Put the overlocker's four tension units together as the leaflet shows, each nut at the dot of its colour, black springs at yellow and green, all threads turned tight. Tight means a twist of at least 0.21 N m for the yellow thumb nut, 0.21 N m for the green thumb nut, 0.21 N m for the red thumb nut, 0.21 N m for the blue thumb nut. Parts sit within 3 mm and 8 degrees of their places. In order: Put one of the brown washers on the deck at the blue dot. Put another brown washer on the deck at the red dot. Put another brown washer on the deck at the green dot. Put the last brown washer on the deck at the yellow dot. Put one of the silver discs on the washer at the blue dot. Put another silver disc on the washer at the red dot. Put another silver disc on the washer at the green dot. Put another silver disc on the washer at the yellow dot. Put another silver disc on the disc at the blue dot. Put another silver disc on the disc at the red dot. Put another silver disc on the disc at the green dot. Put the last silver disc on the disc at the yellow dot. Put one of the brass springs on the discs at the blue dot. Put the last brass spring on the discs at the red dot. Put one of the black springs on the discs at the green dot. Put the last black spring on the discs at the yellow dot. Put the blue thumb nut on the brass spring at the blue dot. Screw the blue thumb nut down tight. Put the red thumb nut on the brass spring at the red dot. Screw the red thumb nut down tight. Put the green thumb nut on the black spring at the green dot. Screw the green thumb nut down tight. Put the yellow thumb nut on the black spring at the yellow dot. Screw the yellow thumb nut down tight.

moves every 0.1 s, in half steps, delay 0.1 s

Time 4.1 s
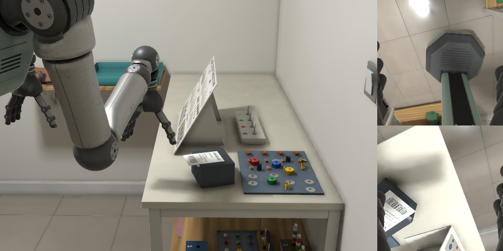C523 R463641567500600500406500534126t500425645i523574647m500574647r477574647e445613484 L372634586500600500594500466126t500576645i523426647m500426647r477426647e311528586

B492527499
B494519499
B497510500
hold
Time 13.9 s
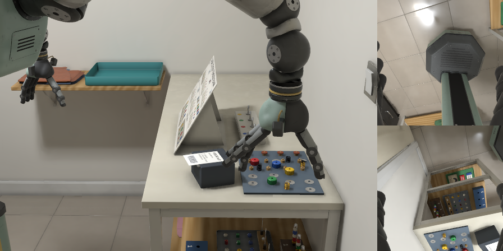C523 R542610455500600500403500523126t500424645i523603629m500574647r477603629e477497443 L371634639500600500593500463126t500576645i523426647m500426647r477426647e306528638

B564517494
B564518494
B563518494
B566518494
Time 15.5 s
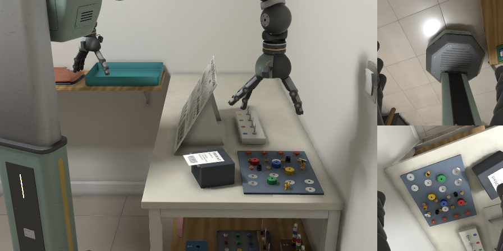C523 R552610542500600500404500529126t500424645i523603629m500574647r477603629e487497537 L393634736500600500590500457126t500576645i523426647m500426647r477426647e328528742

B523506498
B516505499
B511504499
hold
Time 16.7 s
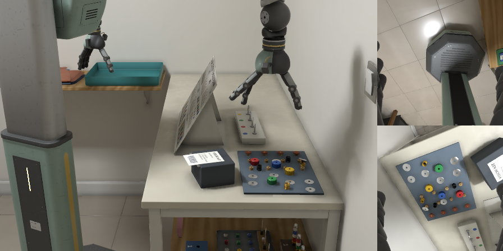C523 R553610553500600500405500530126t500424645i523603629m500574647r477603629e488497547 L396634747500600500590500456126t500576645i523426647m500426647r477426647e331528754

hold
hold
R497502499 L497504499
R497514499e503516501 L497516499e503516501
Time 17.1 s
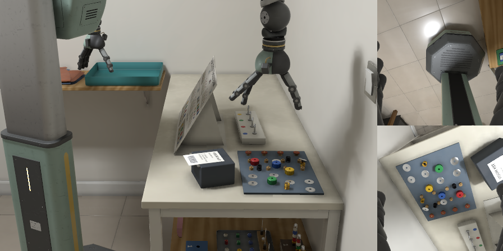C523 R553610552500600500405500530126t500424645i523603629m500574647r477603629e488497547 L396634747500600500590500456126t500576645i523426647m500426647r477426647e331528754

R497528499e503532501 L497530499e503532501
R497542499e503542501 L497542499e503542501
R497548499e506546501 L497548499e503546501
R497544499e503542501 L497544499e503544501
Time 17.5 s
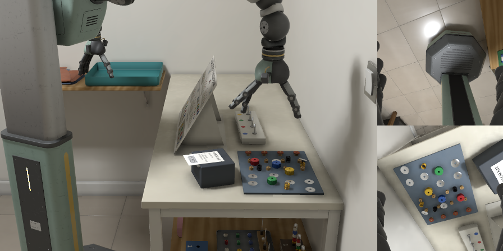C523 R553617552500600500405500530126t500424645i523603629m500574647r477603629e488503547 L396641747499600500590501456126t500576645i523426647m500426647r477426647e332534754

R496538498e501540502 L497540499e503540501
R496534498e500540500 L497536499e500540500
R497534499e500540500 L497536499e500540500
R497536499e501540502 L497538499e503540501
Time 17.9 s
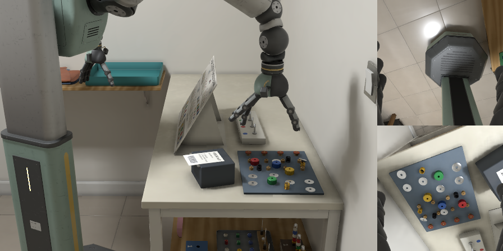C523 R553626552500600500405500530126t500424645i523603629m500574647r477603629e489512547 L396650747500600500590500456126t500576645i523426647m500426647r477426647e332543754

R497542499e503544501 L499542498e503542501
R497538499e503540501 L499536498e503538501
R497536499e501538502 L497536499e502538499
R496534498e501540502 L497536499e500540500
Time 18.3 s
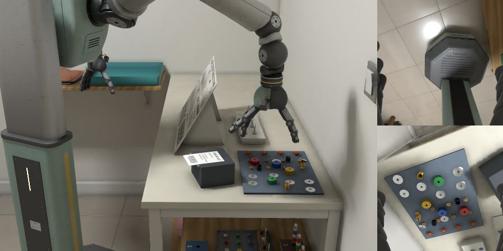C523 R553635552500600500405500530126t500424645i523603629m500574647r477603629e489521547 L396659747500600500590501456126t500576645i523426647m500426647r477426647e332552754

R497530499e498538501 L497532499e500536500
R497516499e498526501 L497518499e500524500
hold
hold
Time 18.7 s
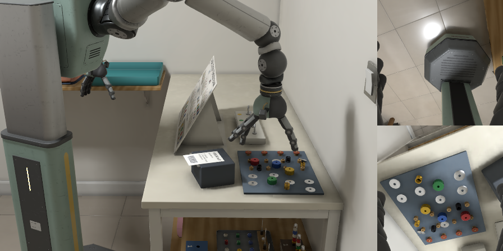C523 R553641552500600500405500530126t500424645i523603629m500574647r477603629e488528547 L396665747500600500590500456126t500576645i523426647m500426647r477426647e331559754

R497500499
hold
hold
E494501
E474503
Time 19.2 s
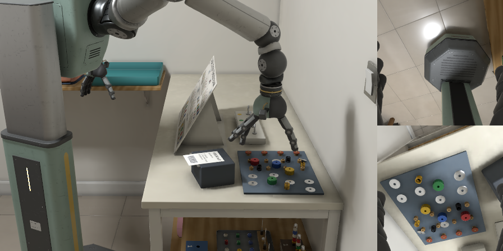C523 R553641552500600500405500530126t500424645i523603629m500574647r477603629e488528547 L396665747500600500590500456126t500576645i523426647m500426647r477426647e331559754

E443507
E408511
E380515
E362517
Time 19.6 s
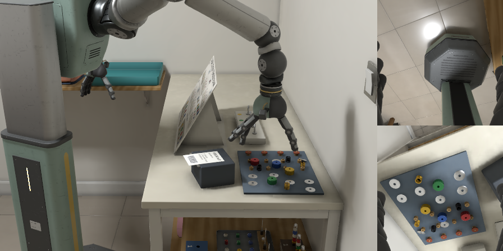C523 R553641552500600500405500530126t500424645i523603629m500574647r477603629e488528547 L396665747500600500590500456126t500576645i523426647m500426647r477426647e331559754

E359518
E370516
E394513
E427509
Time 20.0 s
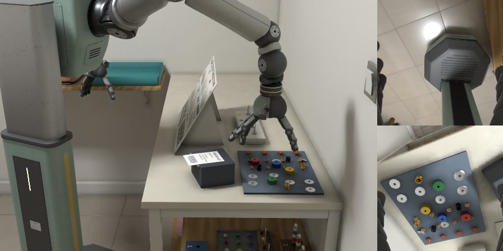C523 R553641552500600500405500530126t500424645i523603629m500574647r477603629e488528547 L396665747500600500590500456126t500576645i523426647m500426647r477426647e331559754

hold
hold
hold
hold
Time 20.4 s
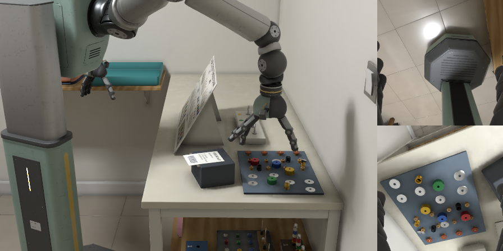C523 R553641552500600500405500530126t500424645i523603629m500574647r477603629e488528547 L396665747500600500590500456126t500576645i523426647m500426647r477426647e331559754

hold
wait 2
R498500504t500503500m500497500
R498502510t500507500m500493500
R498504512t500510500m500490500
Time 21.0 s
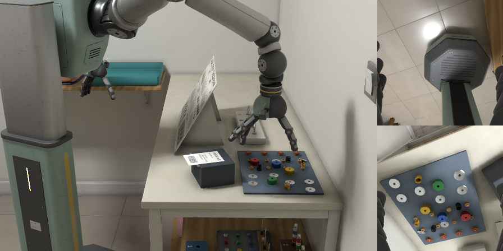C523 R553641553500600500405500530126t500426645i523603629m500572647r477603629e488528547 L396665747500600500590500456126t500576645i523426647m500426647r477426647e331559754

R499504514500502500500t500511500m500490500
R501508522t500510500m500490500
R501510532500504500500t500508500m500489500
R503512536t500506499m500489499
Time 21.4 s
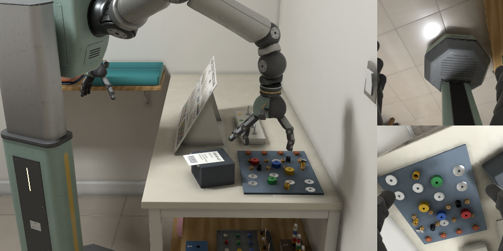C523 R554642556500600500405500531106t500437646i523603629m500561647r477603629e490529548 L396665747500600500590500456126t500576645i523426647m500426647r477426647e331559754

R504514538500504498500t500506499m500489499
R504516542500506498500t500506499m500489499
R504518548500506500500t500507500m500489495
R504518550500506500500t500508500m500489490
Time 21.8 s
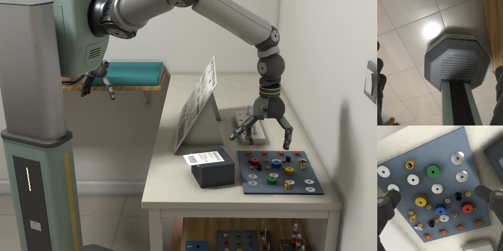C523 R555646565501600500406501534086t500444645i523603629m500548646r477603629e493532549 L396665747500600500590500456126t500576645i523426647m500426647r477426647e331559754

R504518550500506500500t500509500m500489487
R504518550500508500500t500509497m500490489
R504518548500508500500t500509493m500490493
R504518550500508500500t500509491m500490497e527528513
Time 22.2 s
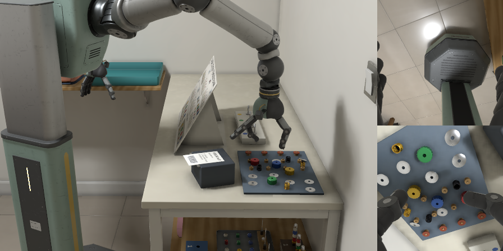C523 R557651577500600500408500540059t500454644i523603629m500531632r477603629e498535552 L396665747500600500590500456126t500576645i523426647m500426647r477426647e331559754

R506518550500508500500t500509488m500498499
R506518550500508500500t500510489m500497500
R504518548500508498500t500510492m500498500
R504518550502508498500t500508496m500497500
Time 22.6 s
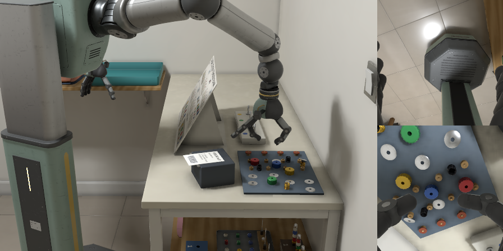C523 R558655587500600499411500545043t500465633i523603629m500526631r477603629e504541555 L396665747500600500590500456126t500576645i523426647m500426647r477426647e331559754

R504518550502508500500t500507499
R504518550500506500500t500496504m500496499
R506518550500506500500t500503501m500499500
R506518552500506500500
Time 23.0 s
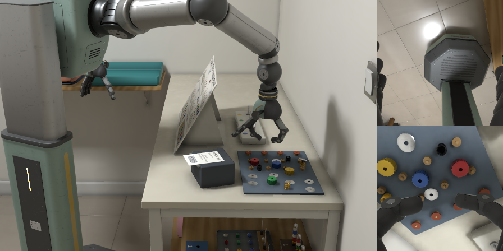C523 R560660599500600500413500550033t500471630i523603629m500522630r477603629e510545559 L396665747500600500590500456126t500576645i523426647m500426647r477426647e331559754

R504518548500506500500m500501500
R504520548500506500500
R504520546500506498500
R504520540500504498500
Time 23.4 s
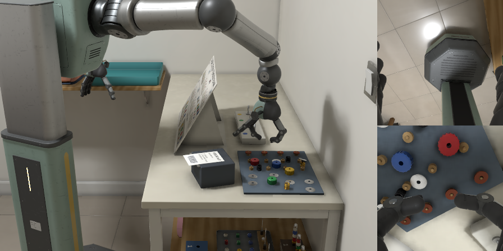C523 R561665611500600500416500554030t500475629i523603629m500523630r477603629e516550566 L396665747500600500590500456126t500576645i523426647m500426647r477426647e331559754

R503522534
R501522528500502500500
R501522522
R501518514
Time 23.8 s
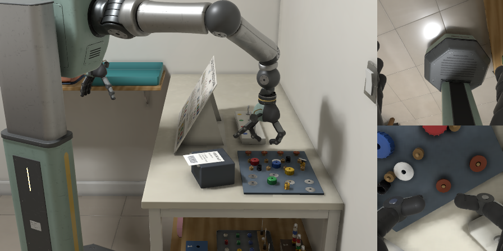C523 R562670618500600500417500556030t500475629i523603629m500523630r477603629e520555571 L396665747500600500590500456126t500576645i523426647m500426647r477426647e331559754

R498514506
R498510500
R496510500
hold
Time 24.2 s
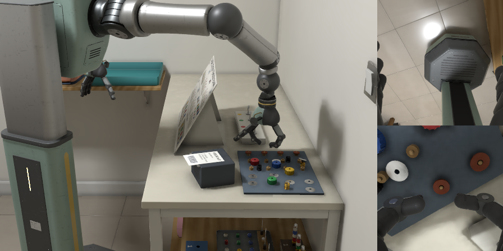C523 R563673619500600500417500556030t500475629i523603629m500523630r477603629e521557574 L396665747500600500590500456126t500576645i523426647m500426647r477426647e331559754

hold
R498498498
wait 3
R498496500
R500496500
hold
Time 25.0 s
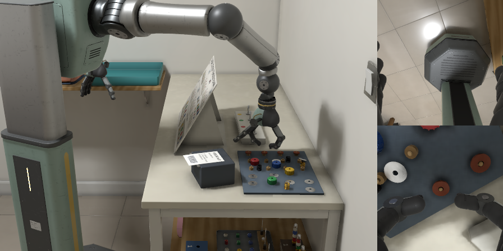C523 R562674619500600500417500556030t500475629i523603629m500523630r477603629e521557574 L396665747500600500590500456126t500576645i523426647m500426647r477426647e331559754

R498498500
hold
hold
R494504500
R492512502
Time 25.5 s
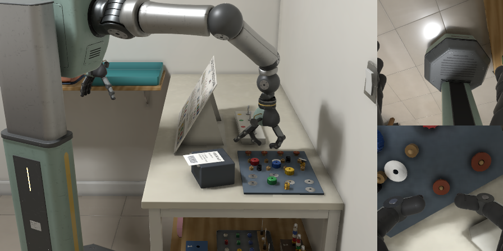C523 R563674619500600500417500556030t500475629i523603629m500523630r477603629e522558574 L396665747500600500590500456126t500576645i523426647m500426647r477426647e331559754

R492518502
R496520500
R498518498
R498510498
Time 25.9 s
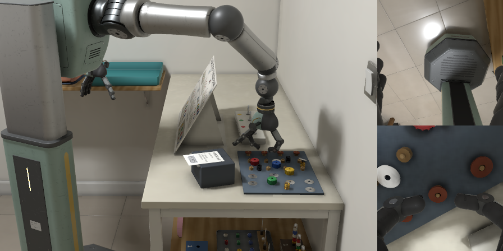C523 R562678620500600500417500556030t500475629i523603629m500523630r477603629e522559576 L396665747500600500590500456126t500576645i523426647m500426647r477426647e331559754

R498504500
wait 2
R498498498t500501500m500499500
Rt500504500m500495500
hold
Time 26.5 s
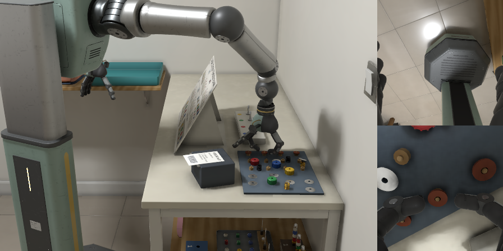C523 R562680620500600500417500556030t500475629i523603629m500523630r477603629e523560576 L396665747500600500590500456126t500576645i523426647m500426647r477426647e331559754

Rt500504500m500495500
Rt500504500m500495500
Rm500495500
Rt500503499m500495500
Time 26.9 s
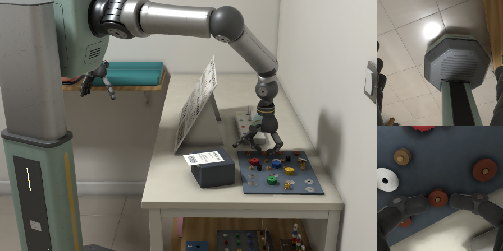C523 R562680620500600500417500556020t500479629i523603629m500517630r477603629e523560576 L396665747500600500590500456126t500576645i523426647m500426647r477426647e331559754

Rt500504499m500495500
Rt500504499m500495500
Rt500500499m500499500
Rt500501498i500498501m500496497r500498501
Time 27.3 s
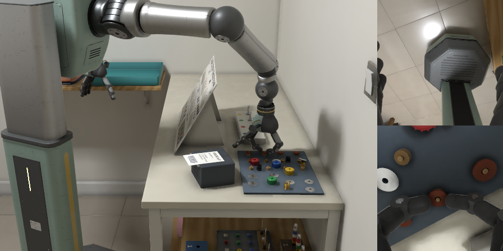C523 R562680620500600500417500556014t500481629i523603629m500513631r477603629e523560576 L396665747500600500590500456126t500576645i523426647m500426647r477426647e331559754

Rt500502498i500495504m500495497r500495504
R498498500t500504498i500494505m500494497r500494505
R498490500i500494505r500494505
R498482500i500494505r500494505
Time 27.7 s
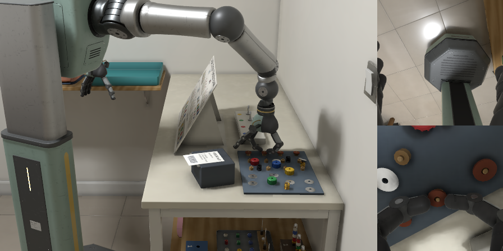C523 R562680620500600500417500556014t500481629i523599632m500512630r477599632e523560576 L396665747500600500590500456126t500576645i523426647m500426647r477426647e331559754

R498476498i500494505r500494505
R498472498i500493505r500493505
R496474500i500496503r500496503
R496478500i500499501r500499501
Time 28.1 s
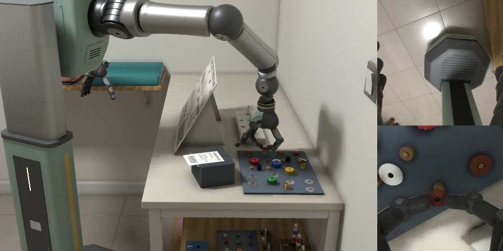C523 R562675620500600500417501556014t500481629i523592638m500513631r477592638e522558575 L396665747500600500590500456126t500576645i523426647m500426647r477426647e331559754

R498486498
R498492498
hold
R498498500
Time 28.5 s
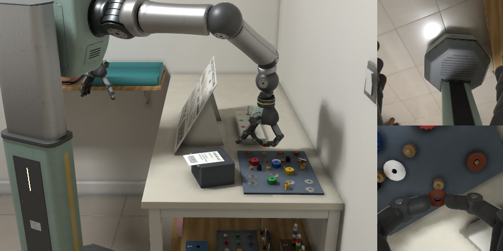C523 R562673620500600500417500556014t500481629i523590639m500513631r477590639e521557574 L396665747500600500590500456126t500576645i523426647m500426647r477426647e331559754

hold
hold
R498488498
R496478502
R495470520500490500500
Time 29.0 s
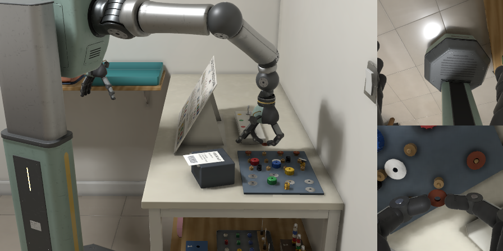C523 R562671620500600500417500556014t500481629i523590639m500513631r477590639e521557574 L396665747500600500590500456126t500576645i523426647m500426647r477426647e331559754

R494468540500478500500
R494474550500470500500
R494482550500466500500
R494484548500464500500
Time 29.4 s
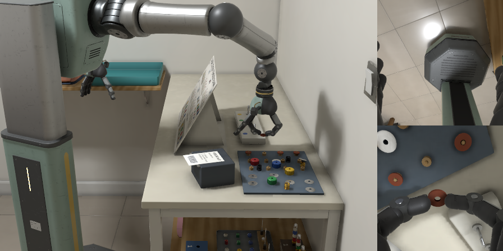C523 R561666629500600500409500541014t500481629i523590639m500513631r477590639e522557575 L396665747500600500590500456126t500576645i523426647m500426647r477426647e331559754

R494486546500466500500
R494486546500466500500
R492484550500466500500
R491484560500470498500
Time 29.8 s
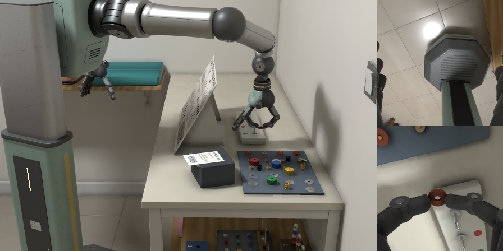C523 R560663639500600500401500515014t500481629i523590639m500513631r477590639e525561580 L396665747500600500590500456126t500576645i523426647m500426647r477426647e331559754

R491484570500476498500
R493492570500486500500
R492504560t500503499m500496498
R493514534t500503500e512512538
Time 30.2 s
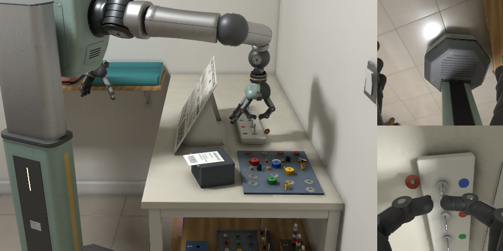C523 R559661654500600500400500500006t500484627i523590639m500507628r477590639e528566589 L396665747500600500590500456126t500576645i523426647m500426647r477426647e331559754

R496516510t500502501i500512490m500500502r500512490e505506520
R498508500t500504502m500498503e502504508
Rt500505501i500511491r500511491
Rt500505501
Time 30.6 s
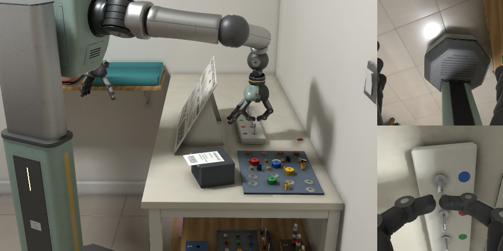C523 R559664657500600500400500501002t500487629i523597634m500506630r477597634e529568594 L396665747500600500590501456126t500576645i523426647m500426647r477426647e331559754

Rt500505500m500498500
Rt500502500m500501500
R502494498t500497499m500506499
R508486498t500493499m500509499
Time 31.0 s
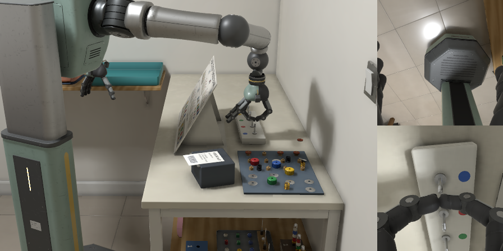C523 R559664657500600500400500501000t500490630i523602630m500506631r477602630e529568594 L396665747500600500590500456126t500576645i523426647m500426647r477426647e331559754

R516482499500510500500t500490500m500511500
R522484499500524500500t500489500m500512500
R526488499500534500500t500490500m500510500
R524492499500536498500
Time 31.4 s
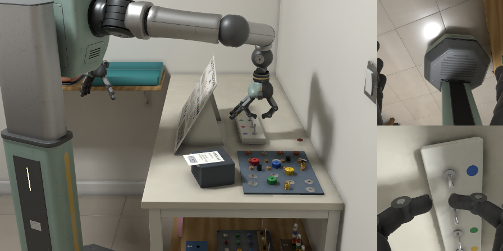C523 R562662657500600500400500509016t500482629i523602629m500516631r477602629e529568595 L396665747500600500590500456126t500576645i523426647m500426647r477426647e331559754

R522496497500536498500
R520498497500536500500
R518498499500536500500
R516498499500536500500
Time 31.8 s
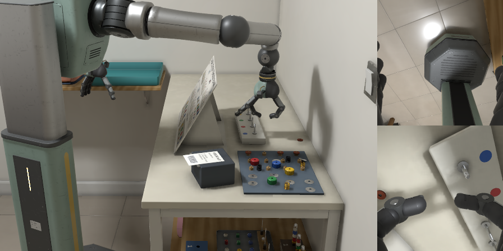C523 R568661657500600500408500539029t500476628i523602629m500523630r477602629e530569597 L396665747500600500590500456126t500576645i523426647m500426647r477426647e331559754

R516498499500536500500
R516498499500536498500
R514498499500534498500
R514498497500536500500
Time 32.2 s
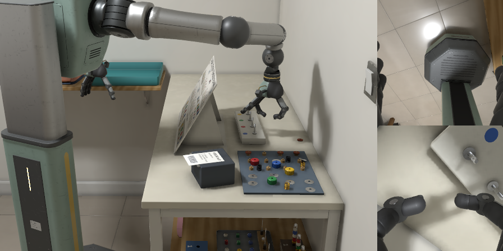C523 R572661657500600500420500559030t500475629i523602629m500523630r477602629e530570600 L396665747500600500590500456126t500576645i523426647m500426647r477426647e331559754

R516498497500536500500
R516498497500536500500
R514500499502534500500
R516500499502536498500
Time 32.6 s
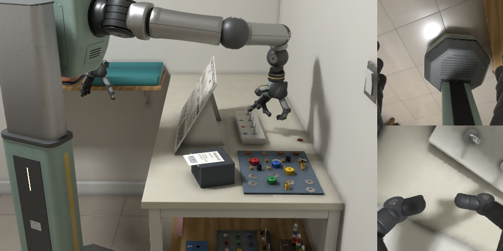C523 R576661657500600500441500581030t500475629i523602629m500523630r477602629e530571602 L396665747500600500590500456126t500576645i523426647m500426647r477426647e331559754

R516498499500536498500
R516498499500536496500
R516500499500536496500
R516500497500534494500
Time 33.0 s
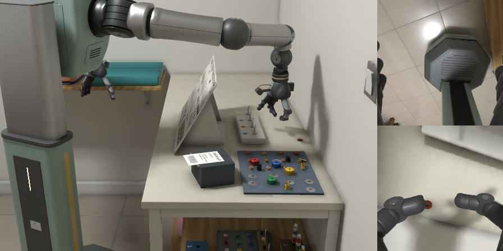C523 R580662657501600500462500593030t500475629i523602629m500523630r477602629e531572605 L396665747500600500590500456126t500576645i523426647m500426647r477426647e331559754

R518500497502534494500
R520502497502536492500
R524504499502534492500
R528504501502530494500
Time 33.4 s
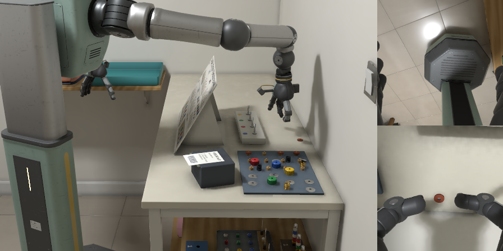C523 R585663656506600500491501600030t500475629i523602629m500523630r477602629e531573606 L396665747500600500590500456126t500576645i523426647m500426647r477426647e331559754

R540512498502520494500
R554524498502508494500
R554536498
R540542498
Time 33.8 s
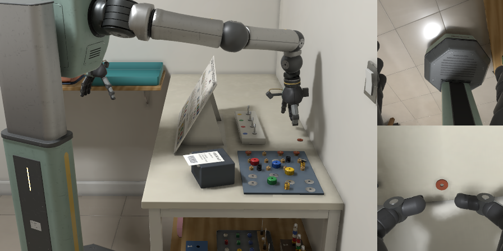C523 R594666656510600500504500600030t500475629i523602629m500523630r477602629e531575613 L396665747500600500590500456126t500576645i523426647m500426647r477426647e331559754

R526542499
R512532498e487518583
R502518498e488510551
R498506496e493506524
